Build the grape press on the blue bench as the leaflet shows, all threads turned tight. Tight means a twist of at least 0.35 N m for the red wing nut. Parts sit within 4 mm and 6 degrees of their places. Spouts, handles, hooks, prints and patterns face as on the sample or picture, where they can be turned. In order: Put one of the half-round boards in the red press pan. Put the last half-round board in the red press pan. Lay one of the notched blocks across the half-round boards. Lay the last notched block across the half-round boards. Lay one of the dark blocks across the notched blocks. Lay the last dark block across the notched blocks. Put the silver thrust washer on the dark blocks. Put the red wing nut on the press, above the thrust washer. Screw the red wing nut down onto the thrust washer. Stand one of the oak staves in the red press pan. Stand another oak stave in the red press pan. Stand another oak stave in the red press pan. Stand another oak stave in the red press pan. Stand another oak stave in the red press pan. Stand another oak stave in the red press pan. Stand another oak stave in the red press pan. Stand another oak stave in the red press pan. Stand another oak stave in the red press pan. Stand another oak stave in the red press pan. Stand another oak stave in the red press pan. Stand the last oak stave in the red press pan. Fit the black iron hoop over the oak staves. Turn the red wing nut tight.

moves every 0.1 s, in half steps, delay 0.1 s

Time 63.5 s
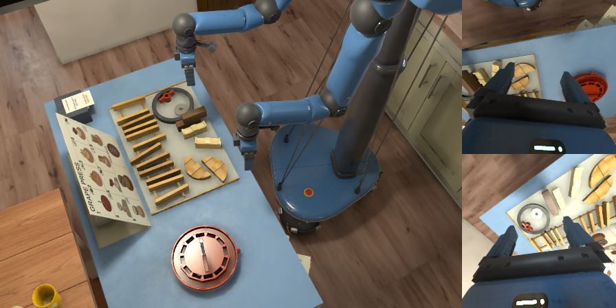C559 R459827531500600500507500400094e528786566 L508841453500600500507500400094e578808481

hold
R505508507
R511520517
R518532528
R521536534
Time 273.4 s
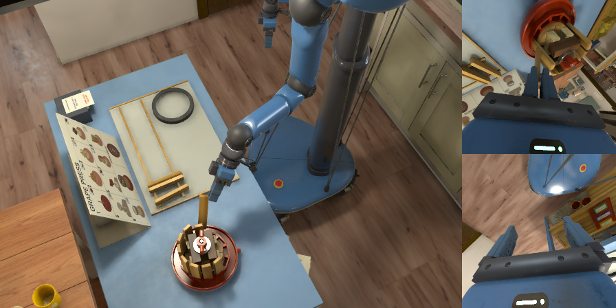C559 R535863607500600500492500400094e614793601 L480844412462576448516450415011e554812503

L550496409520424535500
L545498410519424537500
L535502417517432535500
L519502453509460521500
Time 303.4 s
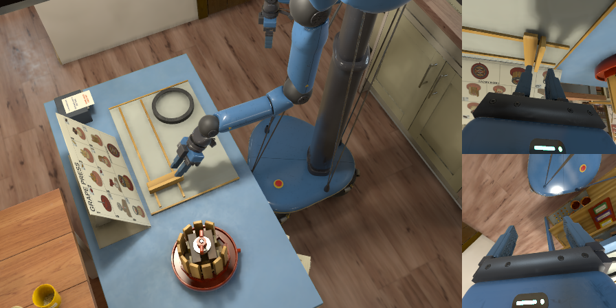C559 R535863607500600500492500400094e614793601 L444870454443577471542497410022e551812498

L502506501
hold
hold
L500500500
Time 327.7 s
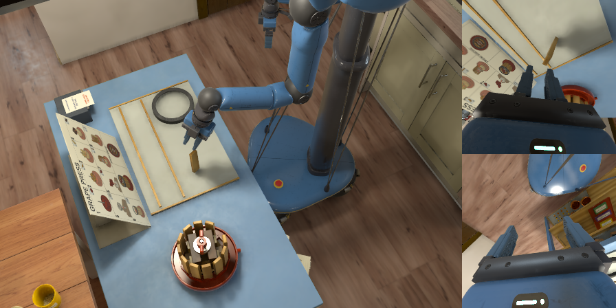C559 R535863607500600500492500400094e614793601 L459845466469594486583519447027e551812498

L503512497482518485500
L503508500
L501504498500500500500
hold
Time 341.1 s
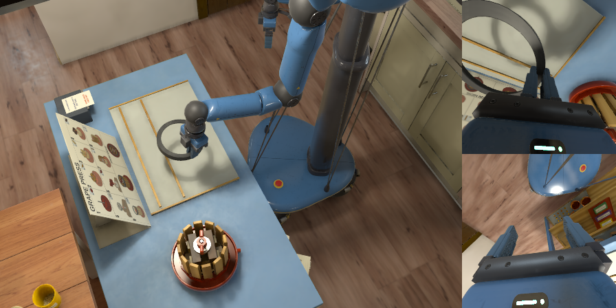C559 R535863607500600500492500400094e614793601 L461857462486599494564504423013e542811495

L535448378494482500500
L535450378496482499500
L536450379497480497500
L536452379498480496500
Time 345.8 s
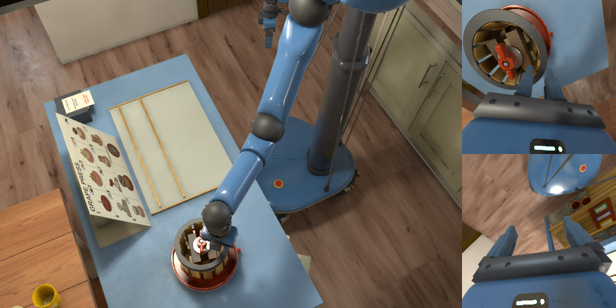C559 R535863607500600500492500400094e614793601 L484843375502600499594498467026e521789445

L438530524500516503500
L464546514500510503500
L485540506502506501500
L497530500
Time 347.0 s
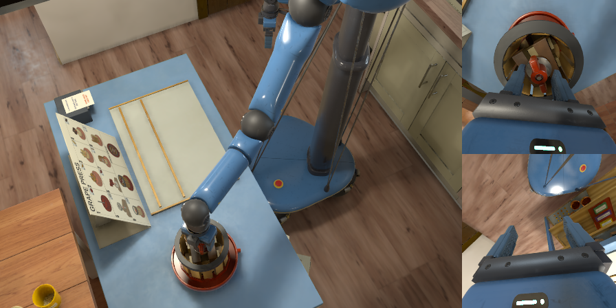C559 R535863607500600500492500400094e614793601 L470851380500600500589500455054e515787446

hold
L502500501500500500460
L502500501500500500460
L500498500500500500460
L500498500500500500460
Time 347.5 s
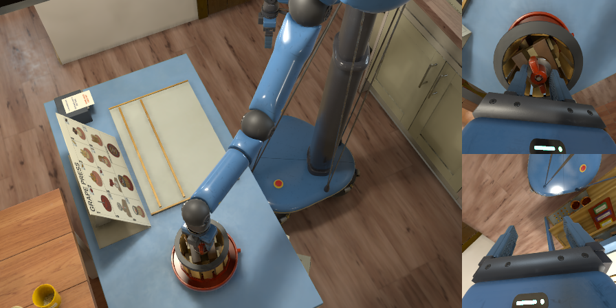C559 R535863607500600500492500400094e614793601 L471851380500600500589500455038e515787446

L500500500500500500469
hold
L500500500499506502500
L500500500499544502500
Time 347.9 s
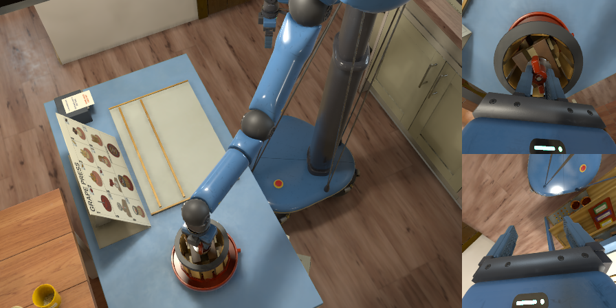C559 R535863607500600500492500400094e614793601 L471851380500600500589500454028e515787446

L500500500500584500500
L500500500500602500500
L500500500500604500500
L500500500500598500500
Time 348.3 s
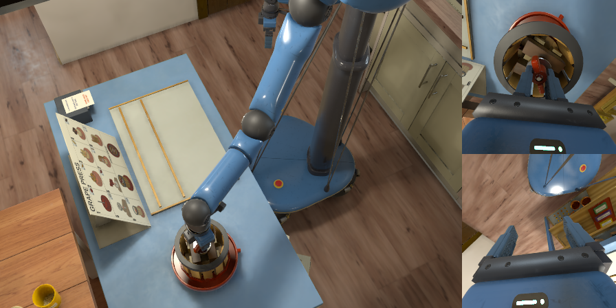C559 R535863607500600500492500400094e614793601 L471851380500600500546500411028e515787446

L499500502500586500500
L499500502500568500500
L499500502500550500500
L499500502500536500500
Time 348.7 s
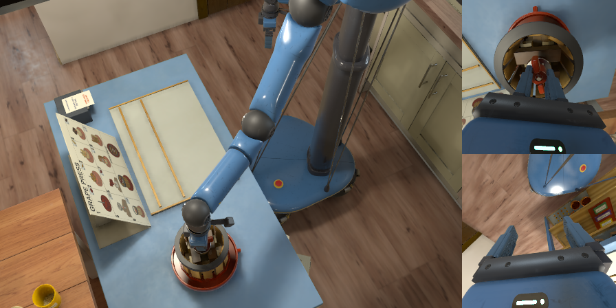C559 R535863607500600500492500400094e614793601 L471851380500600500489500401028e515787446

L499500502500526500500
L499500502500520500500
L499500502500518500500
L499500502500516500500
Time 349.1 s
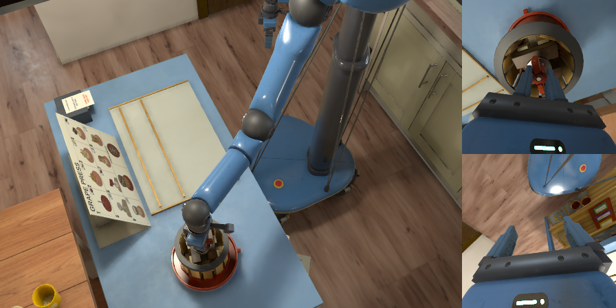C559 R535863607500600500492500400094e614793601 L471851380500600500470500405028e515787446

L499500502500516500500
L499500502500516500500
L499500502500516500500
L497500503500512500500
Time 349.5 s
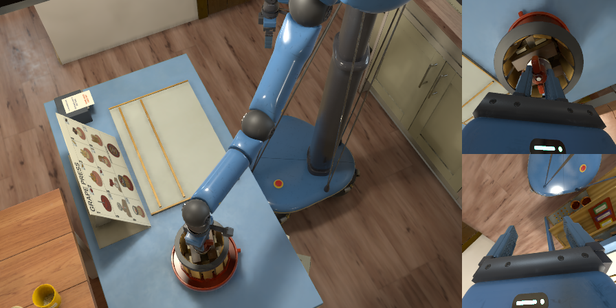C559 R535863607500600500492500400094e614793601 L471851380500600500458500409028e515787446

L497500503500508500500
L497500503500506500500
L499500502500506500500
L499500502500506500500
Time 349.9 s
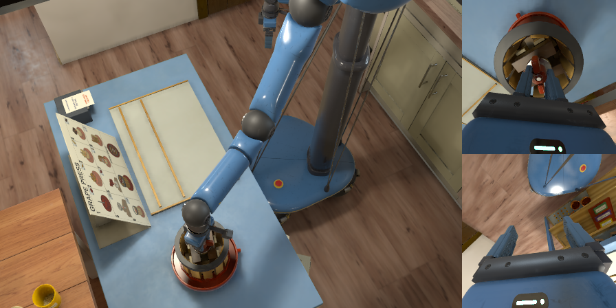C559 R535863607500600500492500400094e614793601 L471851379500600500453500412028e515787446

L499500502500506500500
L497500503500506500500
L497500503500508500500
L499500504500508500500
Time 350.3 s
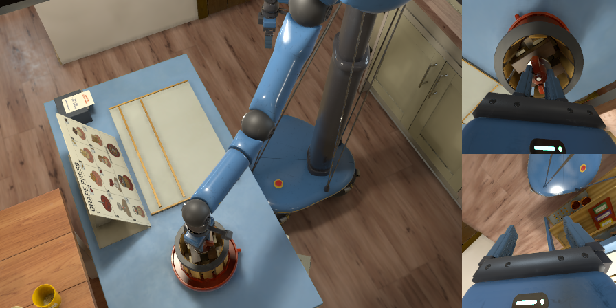C559 R535863607500600500492500400094e614793601 L471851379500600500450500414028e515787446

L499500502500500500500
hold
hold
hold
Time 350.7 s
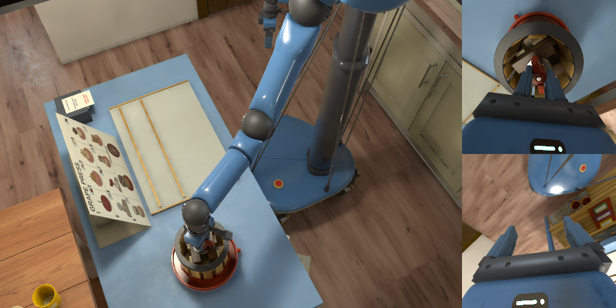C559 R535863607500600500492500400094e614793601 L471851379500600500449500414028e515787446

hold
L499500502500500500500
L499500502500504500500
L499500502500508500500
L499500502500508500500
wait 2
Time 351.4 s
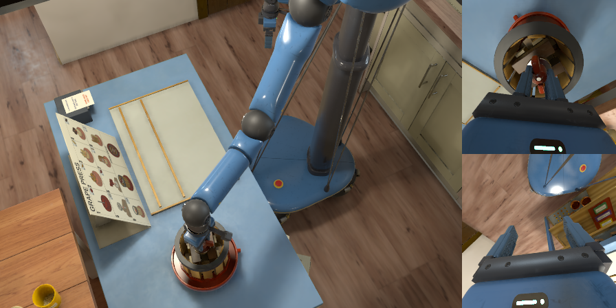C559 R535863607500600500492500400094e614793601 L471851379500600500446500416028e515787446

L499500502500508500500
L499500502500512500500
L499500502500510500500
hold
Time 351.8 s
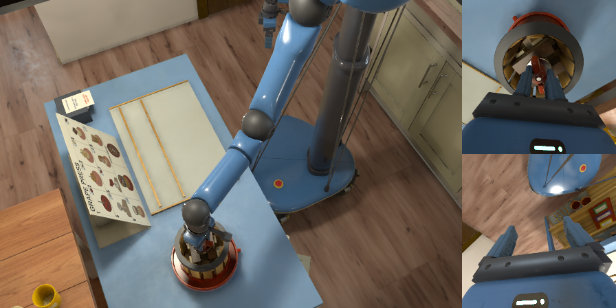C559 R535863607500600500492500400094e614793601 L471851379500600500444500417028e515787446

hold
L500500500500512500500
L500500500500516500500
hold
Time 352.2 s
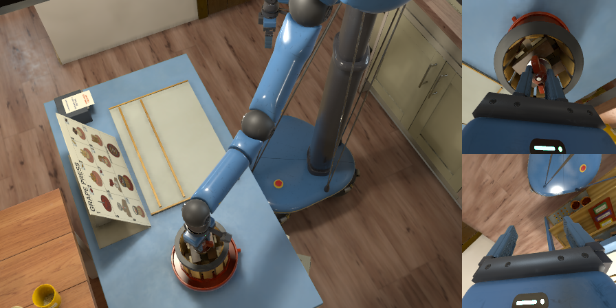C559 R535863607500600500492500400094e614793601 L471851379500600500441500419028e515787446

L500500500500508500500
hold
hold
hold
hold
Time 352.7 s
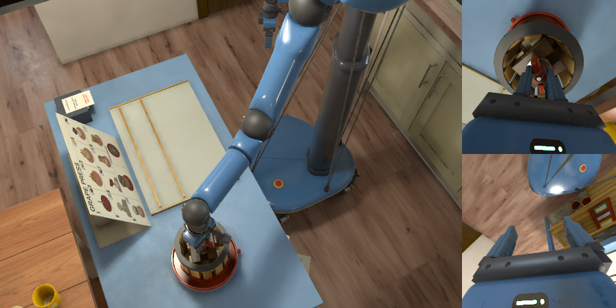C559 R535863607500600500492500400094e614793601 L471851380500600500438500421028e515787446

hold
hold
L500500500500504500522
hold
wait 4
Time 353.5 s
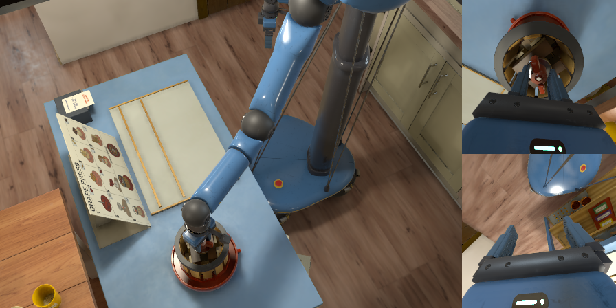C559 R535863607500600500492500400094e614793601 L471851380500600500438500422045e515787446

hold
hold
L500492500
L500482500
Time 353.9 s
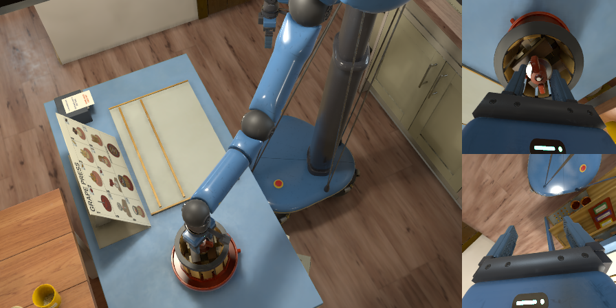C559 R535863607500600500492500400094e614793601 L471851380500600500437500422050e515787446

L499458504
L494436516497500503530
L482434553495500509500
L469446589496500515500
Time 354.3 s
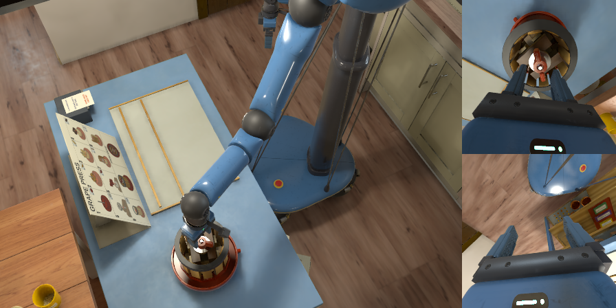C559 R535863607500600500492500400094e614793601 L470841382498600498437497422052e516789447

L462470614493500518500
L457494626493500518500
L458512621494500516500
L461518608494500516500
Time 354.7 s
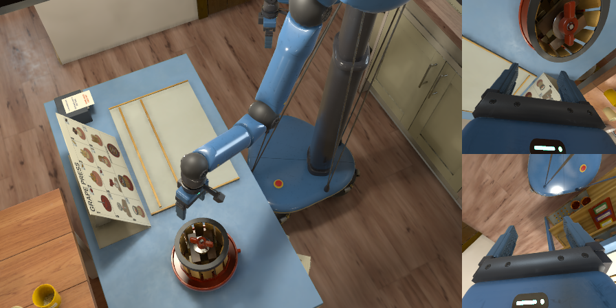C559 R535863607500600500492500400094e614793601 L461836407486599493438485423080e521800465

L470516585495500512500
L481510560499500507500
L486504538499500504500
L491502526
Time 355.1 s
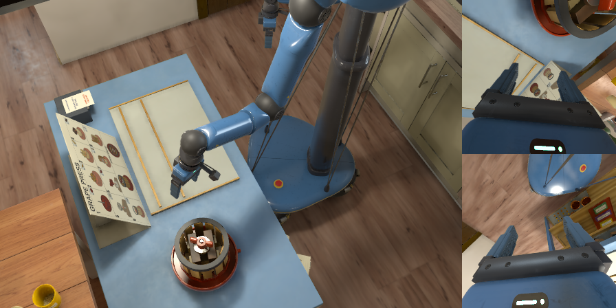C559 R535863607500600500492500400094e614793601 L456838423478597490440478423080e526806478

L494500516
L498500509
L499500504
hold
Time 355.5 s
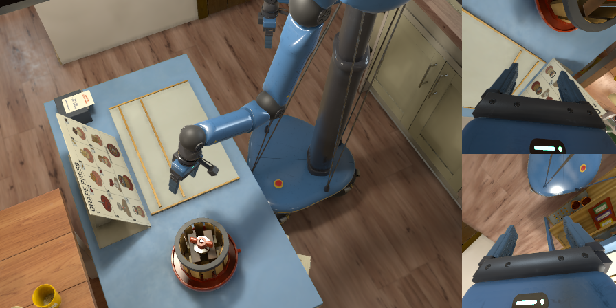C559 R535863607500600500492500400094e614793601 L454838426478597489440478423080e527807480

hold
hold
hold
hold
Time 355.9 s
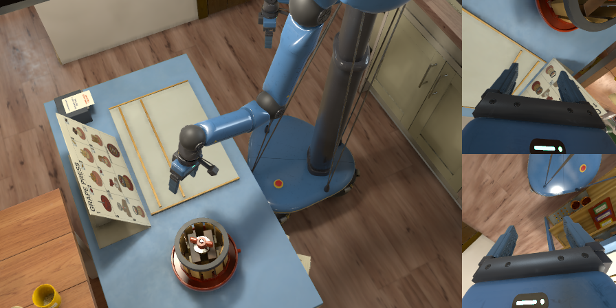C559 R535863607500600500492500400094e614793601 L454839427478597489440478423080e527807480

hold
hold
hold
hold
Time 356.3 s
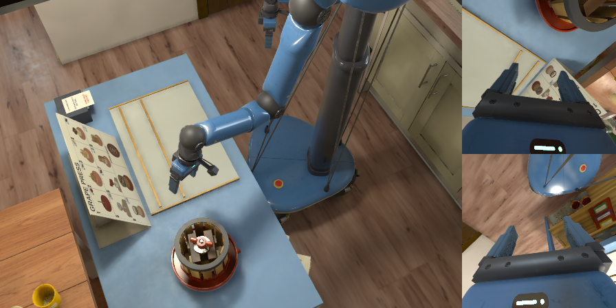C559 R535863607500600500492500400094e614793601 L454839427478597489440478423080e527807480

done
